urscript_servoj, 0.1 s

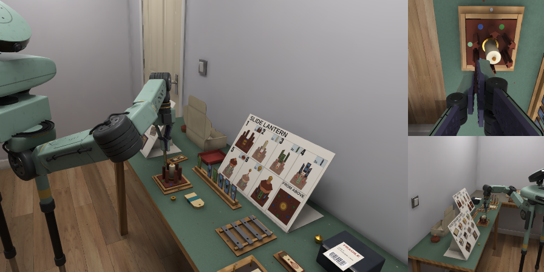R joints 20 112 -71 110 -68 105 -35, 570 246 989, 9 -10 -99, 77 63 1, 1. Torso joints 597. Base. Camera 829 -654 1438, -11 91 -39, 99 15 6
servoj([0.3538, 1.9505, -1.2428, 1.9118, -1.1854, 1.8394, -0.6133])
rq_move(252)
set_torso([0.597])
set_base([0.000, 0.000, 0.0000])

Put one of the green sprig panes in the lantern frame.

servoj([0.3553, 1.9406, -1.2522, 1.9213, -1.1920, 1.8306, -0.6094])
rq_move(255)
